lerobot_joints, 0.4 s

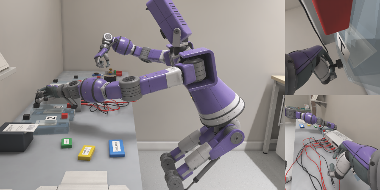R joints 107 64 -50 68 115 -95 -29, 522 -360 173, -29 29 -91, 71 70 0, 10, tips 17 29 107, 18 65 108, 7 44 74, -10 40 66. L joints 110 21 -84 54 9 -14 -4, 839 102 95, 90 30 -31, -33 94 -6, 0, tips 17 -35 107, 18 -57 109, 6 -44 67, -10 -41 60. Torso joints 313. Base. Camera 431 1479 518, -8 -96 -27, -100 8 4
{"right_j1.pos": 107.4, "right_j2.pos": 63.9, "right_j3.pos": -49.5, "right_j4.pos": 67.6, "right_j5.pos": 114.5, "right_j6.pos": -95.1, "right_j7.pos": -28.9, "right_grip.pos": 10, "right_thumb_x.pos": 17.4, "right_thumb_y.pos": 29.3, "right_thumb_z.pos": 106.7, "right_index_x.pos": 17.6, "right_index_y.pos": 64.6, "right_index_z.pos": 107.7, "right_middle_x.pos": 6.6, "right_middle_y.pos": 43.7, "right_middle_z.pos": 74.0, "right_ring_x.pos": -10.3, "right_ring_y.pos": 40.2, "right_ring_z.pos": 65.8, "left_j1.pos": 109.5, "left_j2.pos": 20.7, "left_j3.pos": -84.3, "left_j4.pos": 53.8, "left_j5.pos": 9.4, "left_j6.pos": -14.3, "left_j7.pos": -4.4, "left_grip.pos": 1, "left_thumb_x.pos": 17.3, "left_thumb_y.pos": -34.8, "left_thumb_z.pos": 106.8, "left_index_x.pos": 18.4, "left_index_y.pos": -56.6, "left_index_z.pos": 109.1, "left_middle_x.pos": 6.5, "left_middle_y.pos": -43.9, "left_middle_z.pos": 67.4, "left_ring_x.pos": -10.1, "left_ring_y.pos": -41.1, "left_ring_z.pos": 60.4, "t1.pos": 313.1, "forward.pos": 0.0, "left.pos": 0.0, "turn_left.pos": 0.0}

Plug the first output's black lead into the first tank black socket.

{"right_j1.pos": 107.4, "right_j2.pos": 63.9, "right_j3.pos": -49.5, "right_j4.pos": 67.6, "right_j5.pos": 114.5, "right_j6.pos": -95.1, "right_j7.pos": -28.9, "right_grip.pos": 10, "right_thumb_x.pos": 16.9, "right_thumb_y.pos": 28.8, "right_thumb_z.pos": 106.5, "right_index_x.pos": 17.6, "right_index_y.pos": 64.4, "right_index_z.pos": 107.7, "right_middle_x.pos": 6.6, "right_middle_y.pos": 43.9, "right_middle_z.pos": 73.6, "right_ring_x.pos": -10.3, "right_ring_y.pos": 40.2, "right_ring_z.pos": 65.9, "left_j1.pos": 109.2, "left_j2.pos": 20.9, "left_j3.pos": -84.1, "left_j4.pos": 53.9, "left_j5.pos": 9.0, "left_j6.pos": -14.2, "left_j7.pos": -4.4, "left_grip.pos": 10, "left_thumb_x.pos": 17.4, "left_thumb_y.pos": -28.6, "left_thumb_z.pos": 107.0, "left_index_x.pos": 17.5, "left_index_y.pos": -63.6, "left_index_z.pos": 108.1, "left_middle_x.pos": 6.5, "left_middle_y.pos": -43.8, "left_middle_z.pos": 71.0, "left_ring_x.pos": -10.2, "left_ring_y.pos": -40.1, "left_ring_z.pos": 65.6, "t1.pos": 313.1, "forward.pos": 0.0, "left.pos": -0.2, "turn_left.pos": 0.0}
